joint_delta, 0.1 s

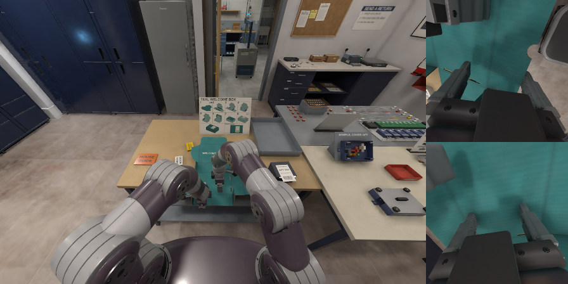R joints -22 45 30 75 -6 31 -63, 468 -36 876, 0 -6 -100, 100 0 0, 80. L joints -28 1 80 81 -93 9 29, 382 57 887, 34 -1 -94, -94 1 -34, 94. Torso joints 773. Base. Camera 21 2 1654, 72 1 -69, 1 -100 0

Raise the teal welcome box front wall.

R499506503497491495510501 L518578326599546488438500 B500500500
